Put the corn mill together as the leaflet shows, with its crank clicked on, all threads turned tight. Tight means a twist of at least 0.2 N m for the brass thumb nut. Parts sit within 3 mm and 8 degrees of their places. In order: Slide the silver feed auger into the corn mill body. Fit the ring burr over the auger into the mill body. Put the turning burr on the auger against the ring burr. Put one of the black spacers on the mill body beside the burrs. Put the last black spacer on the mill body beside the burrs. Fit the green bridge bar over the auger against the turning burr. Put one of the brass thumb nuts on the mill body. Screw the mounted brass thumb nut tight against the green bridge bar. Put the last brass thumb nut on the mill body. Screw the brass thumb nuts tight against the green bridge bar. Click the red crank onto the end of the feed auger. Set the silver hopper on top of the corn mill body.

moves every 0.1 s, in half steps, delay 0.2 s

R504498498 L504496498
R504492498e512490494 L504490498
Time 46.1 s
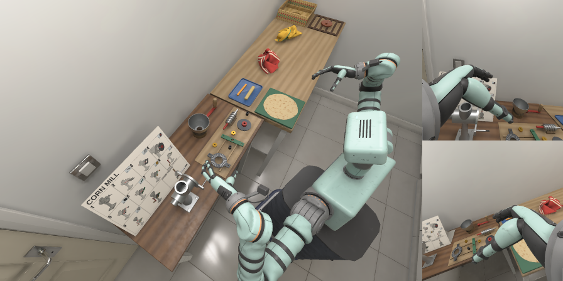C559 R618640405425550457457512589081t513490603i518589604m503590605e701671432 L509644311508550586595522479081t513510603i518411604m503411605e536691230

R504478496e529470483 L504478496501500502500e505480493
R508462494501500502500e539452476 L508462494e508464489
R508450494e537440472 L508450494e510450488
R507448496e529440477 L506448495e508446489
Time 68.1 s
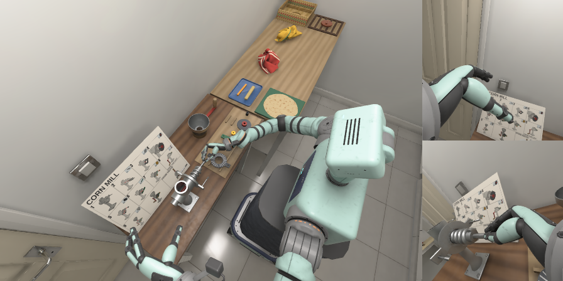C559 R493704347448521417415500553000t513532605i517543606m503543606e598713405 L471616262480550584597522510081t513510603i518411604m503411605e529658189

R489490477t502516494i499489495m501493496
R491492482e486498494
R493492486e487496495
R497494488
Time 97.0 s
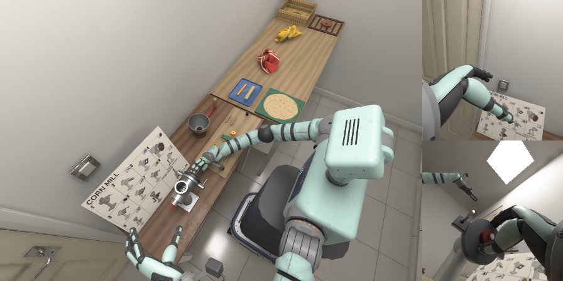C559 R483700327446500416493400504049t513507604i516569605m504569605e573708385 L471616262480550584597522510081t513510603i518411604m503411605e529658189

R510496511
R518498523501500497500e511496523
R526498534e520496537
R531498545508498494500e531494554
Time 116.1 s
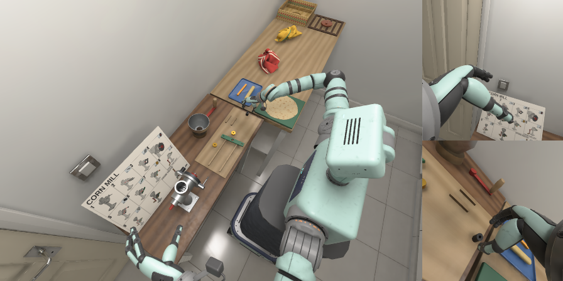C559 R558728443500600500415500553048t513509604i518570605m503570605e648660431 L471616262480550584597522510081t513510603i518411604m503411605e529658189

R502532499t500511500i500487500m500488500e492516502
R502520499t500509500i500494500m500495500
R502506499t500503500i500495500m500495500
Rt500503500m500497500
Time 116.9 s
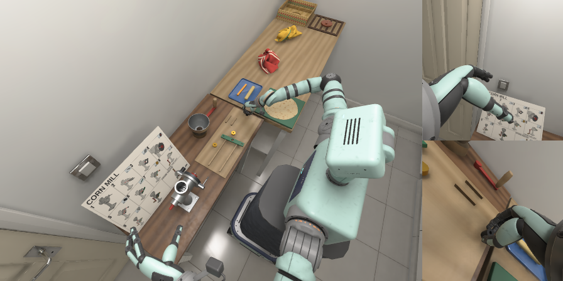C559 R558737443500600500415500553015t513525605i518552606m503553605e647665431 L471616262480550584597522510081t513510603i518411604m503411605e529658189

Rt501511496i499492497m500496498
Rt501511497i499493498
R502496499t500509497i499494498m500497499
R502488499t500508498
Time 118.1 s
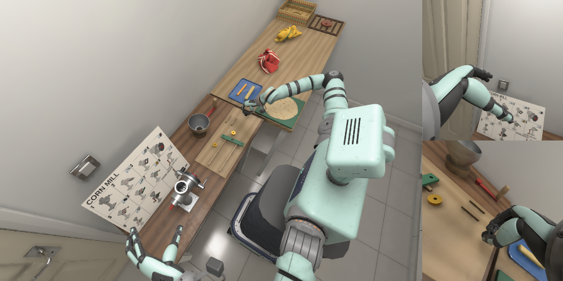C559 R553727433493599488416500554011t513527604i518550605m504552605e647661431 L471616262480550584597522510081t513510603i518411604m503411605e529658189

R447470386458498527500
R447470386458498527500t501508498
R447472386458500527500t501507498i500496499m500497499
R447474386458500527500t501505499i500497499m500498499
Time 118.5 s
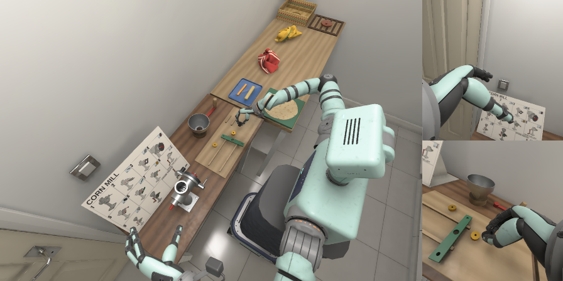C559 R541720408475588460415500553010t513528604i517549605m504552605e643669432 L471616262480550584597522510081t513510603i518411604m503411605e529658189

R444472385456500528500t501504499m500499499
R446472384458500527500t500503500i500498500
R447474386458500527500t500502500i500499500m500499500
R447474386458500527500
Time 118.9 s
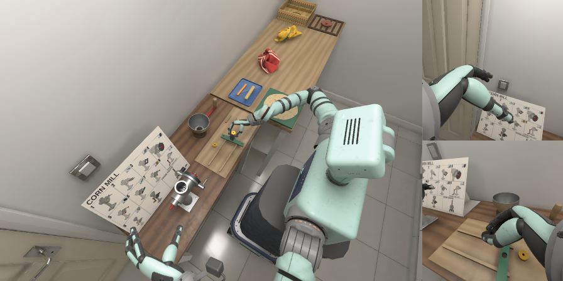C559 R528714382459564435415500553011t513527604i518549605m504552605e633688429 L471616262480550584597522510081t513510603i518411604m503411605e529658189

R446474384458500527500t500502499m500499500
R445476387459500526500i500499500
R447478390463500525500t500501500e445584378
R455482404469500519500t500501500i500500499e454560387
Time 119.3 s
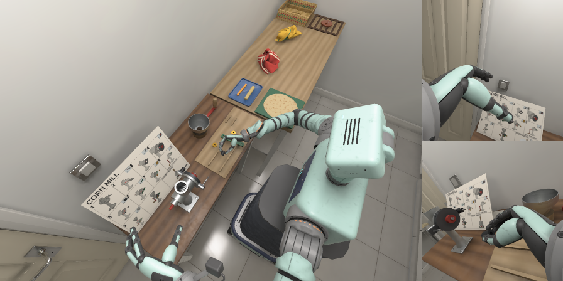C559 R515707356450531419415500553012t513527605i518550605m504552605e620715411 L471616262480550584597522510081t513510603i518411604m503411605e529658189

R465486424477500516500e465542406
R477492449485502510500m499500500e477524434
R488496470494502505500i500500501e486512462
R497496488t500502499e492504484
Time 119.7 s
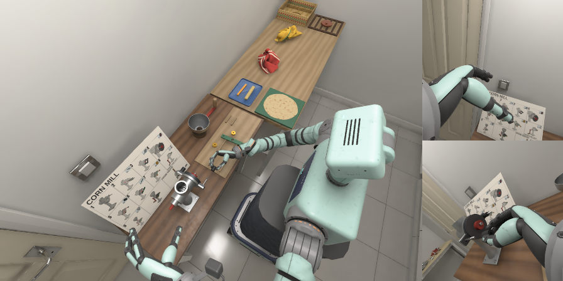C559 R504702335448504415415500552012t513526605i518550605m504552605e610729388 L471616262480550584597522510081t513510603i518411604m503411605e529658189

Rt500503499i500498500m501499500e497502495
hold
R503498501
Rt500502500
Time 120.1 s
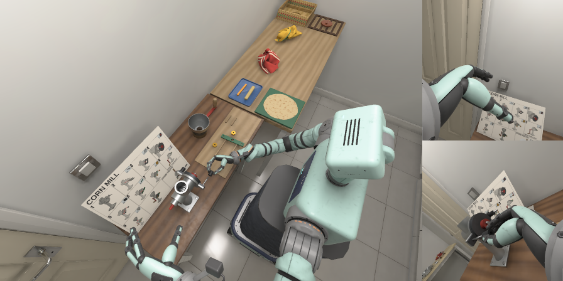C559 R502702331447500415415500553012t513527604i518551606m503552605e608730383 L471616262480550584597522510081t513510603i518411604m503411605e529658189

Rt500501500i500499500
R504498503
hold
hold
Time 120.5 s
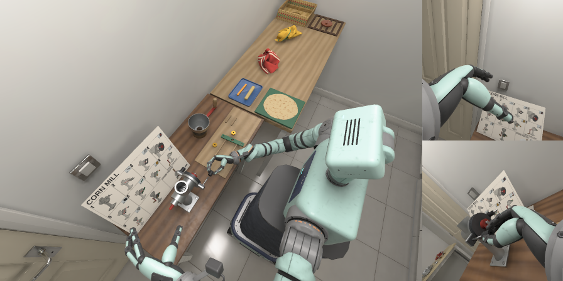C559 R502702331447500415415500553012t513526605i518550605m504552606e608730383 L471616262480550584597522510081t513510603i518411604m503411605e529658189

hold
hold
R501496497500502500500
R500494496
R500494496502502499500
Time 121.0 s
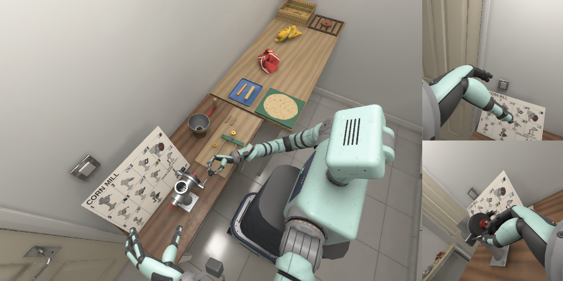C559 R502702332447500415415500553012t513526605i518550606m504552606e608730383 L471616262480550584597522510081t513510603i518411604m503411605e529658189

R500496496502502499500
R499496494
R499496494
R499498494
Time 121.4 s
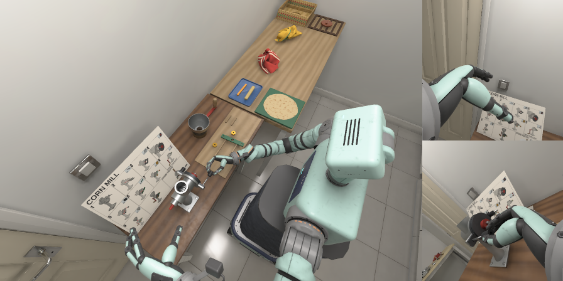C559 R501702330445501416416500555012t513526605i518550606m504552606e607731380 L471616262480550584597522510081t513510603i518411604m503411605e529658189

R500498496
R500496496
R500496496
hold
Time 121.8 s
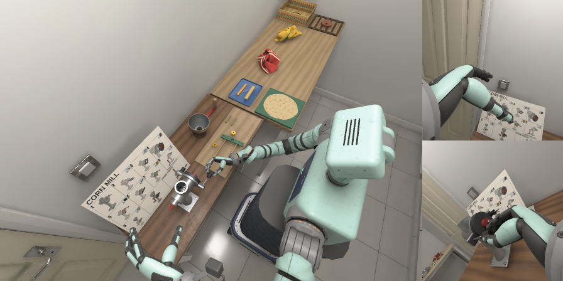C559 R501702329445501416416500555012t513526605i518550606m504552606e607731379 L471616262480550584597522510081t513510603i518411604m503411605e529658189

hold
hold
R501498497
R496498493
R494496487
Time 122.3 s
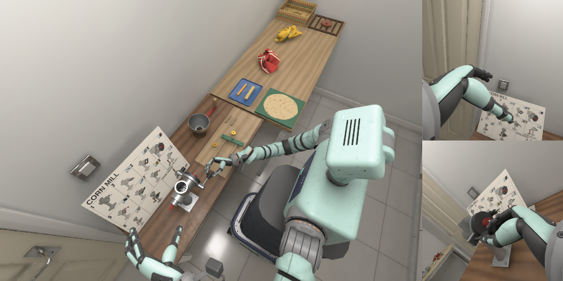C559 R500702328445501416416500555012t513526605i518550606m504552606e606731378 L471616262480550584597522510081t513510603i518411604m503411605e529658189

R491496482
R489498478
R489498478
R490496480
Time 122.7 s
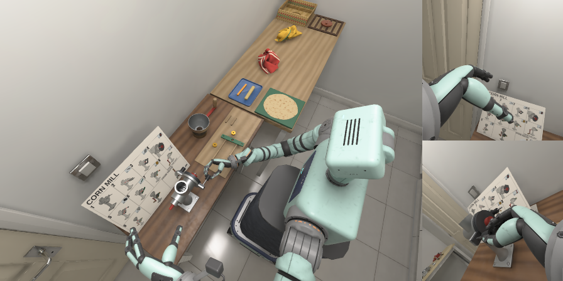C559 R498702326445501416416500555012t513526605i518550606m504552606e604731375 L471616262480550584597522510081t513510603i518411604m503411605e529658189

R490496480
R493496486
R496496491
hold
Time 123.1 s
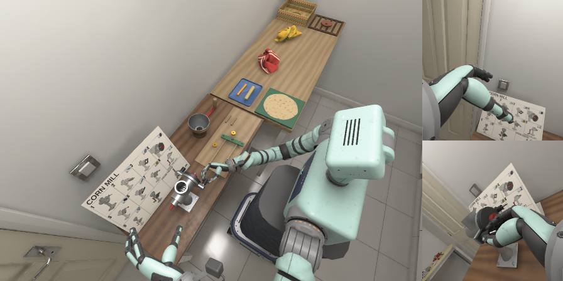C559 R495702321445501416416500555012t513526605i518550606m504552606e601731371 L471616262480550584597522510081t513510603i518411604m503411605e529658189

hold
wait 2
Rt500501500i499500500
Rt500501500i500501500m500500501
Rt500499500m500501500
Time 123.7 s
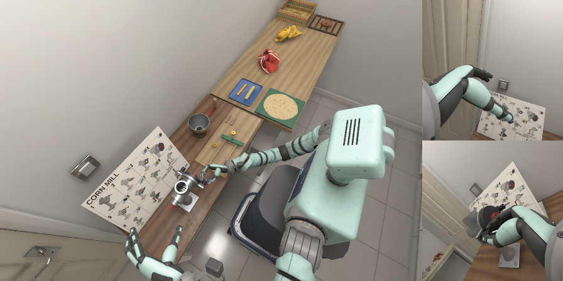C559 R494702320445501416416500555012t513526605i518550606m504552606e600731369 L471616262480550584597522510081t513510603i518411604m503411605e529658189

Rt500498500i500502500m500502500
Rt500497500i500503500m500503499
Rt500497500i500503500m500504500
Rt500492500i500510500m500508500
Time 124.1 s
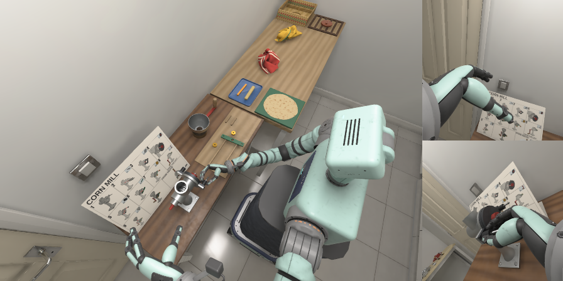C559 R494702320445501416416500555015t513525605i518551606m504553606e600731369 L471616262480550584597522510081t513510603i518411604m503411605e529658189

Rt500487500i500514500m500512500
Rt500483500i500518500m500516500
Rt500488500
hold
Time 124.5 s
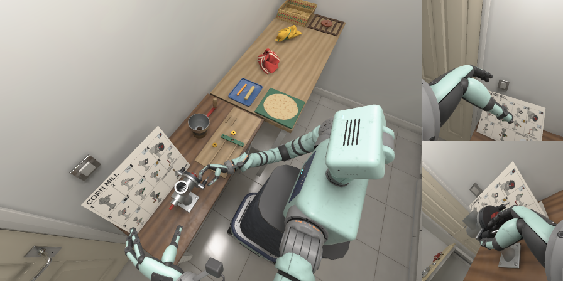C559 R494702320445501416416500555035t513515605i518563606m504563606e600731369 L471616262480550584597522510081t513510603i518411604m503411605e529658189

hold
Rm500503500
hold
hold
Rm500504500
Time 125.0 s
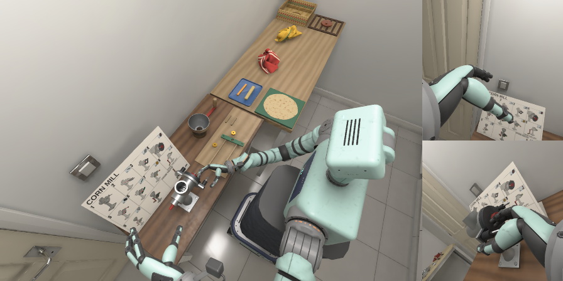C559 R495702320445501416416500555053t513506605i518573606m504571606e601731369 L471616262480550584597522510081t513510603i518411604m503411605e529658189

R504498505
R510498511
R515498522
R524498535503498501500m500499500
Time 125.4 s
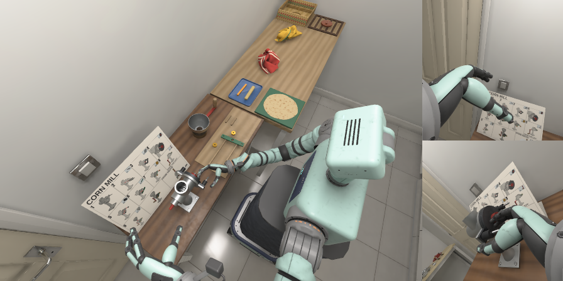C559 R495702320445501416416500555054t513506605i518573606m504573605e601731370 L471616262480550584597522510081t513510603i518411604m503411605e529658189

R530500548511492504500
R533504559519486506500m500498500
R534508566528478511500
R534512566537470513500
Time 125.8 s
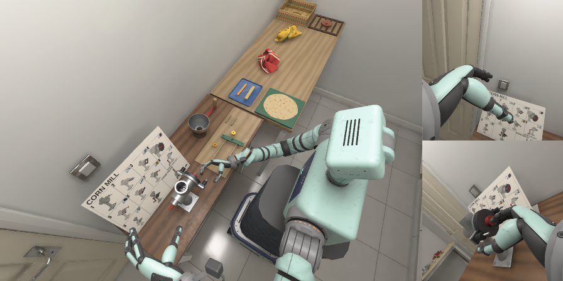C559 R499702327447504415415497553055t513506605i518573606m504574605e604730379 L471616262480550584597522510081t513510603i518411604m503411605e529658189

R532514567545464514500
R530514570547462515500
R531514572548462517500
R532514571550462516500
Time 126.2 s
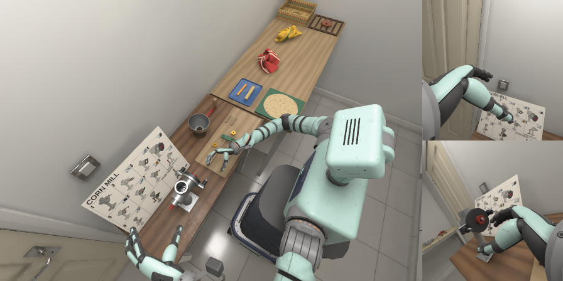C559 R507706341464523410407478531054t513506605i518573606m504573605e605709412 L471616262480550584597522510081t513510603i518411604m503411605e529658189

R531512569550462516500e474338537
R531512567551462513500
R534514566553462512500
R533516564552462510500
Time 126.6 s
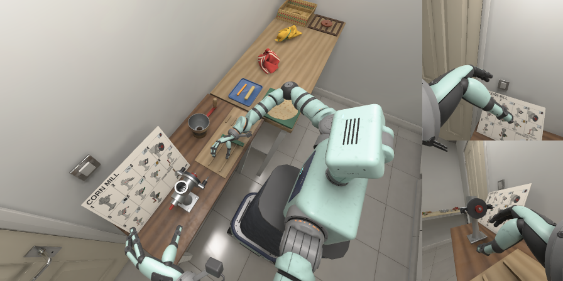C559 R513710356484552416408461494054t513506605i518573606m504573605e600672429 L471616262480550584597522510081t513510603i518411604m503411605e529658189

R532516562552460510500
R533516559554460510500
R533516559554462510500
R533516559552462510500
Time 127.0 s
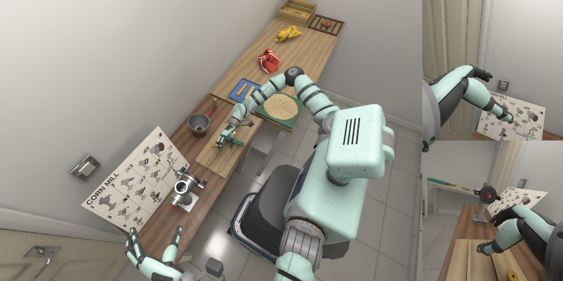C559 R520715371498579439419463455054t513506605i518573606m504573605e597651429 L471616262480550584597522510081t513510603i518411604m503411605e529658189

R532520558552462510500
R533524553549464509500
R528528544544470508500
R521530534534476506500
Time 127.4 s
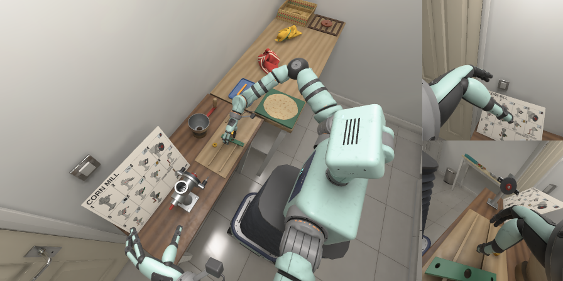C559 R527719385502596473438480424054t513506605i518573606m504573605e597640427 L471616262480550584597522510081t513510603i518411604m503411605e529658189

R513528523521484503500
R508524512512492501500
R504516505
hold
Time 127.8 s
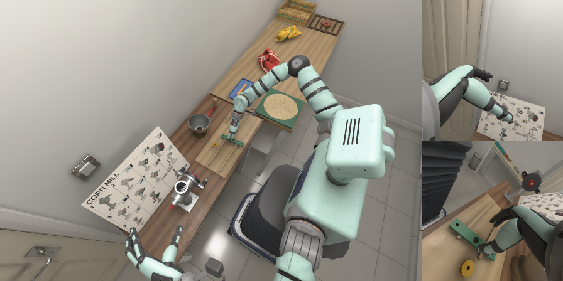C559 R532726393500600498453498412054t513506605i518573606m504573605e595636425 L471616262480550584597522510081t513510603i518411604m503411605e529658189

hold
hold
hold
R504520498t500501500i500498500m500497500
R504540498t500507500i500492500m500492500
